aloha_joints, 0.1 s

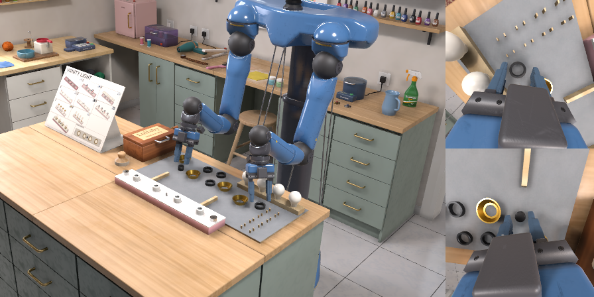R joints -8 8 121 3 -107 -5, 513 -143 49, 36 10 -93, 25 -97 -1, 35. L joints -2 12 114 -17 -113 43, 521 261 47, 23 27 -94, 76 -65 0, 52. Torso joints 658. Base. Camera 1858 1199 999, -69 -58 -43, -66 75 4
[-0.034, 0.217, 1.995, -0.300, -1.968, 0.751, 0.55, -0.144, 0.134, 2.110, 0.048, -1.864, -0.084, 0.38, 0.658, 0.000, 0.000, 0.000]

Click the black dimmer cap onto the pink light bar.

[-0.039, 0.215, 1.990, -0.312, -1.973, 0.782, 0.55, -0.144, 0.134, 2.109, 0.048, -1.863, -0.085, 0.38, 0.658, 0.000, 0.000, 0.000]
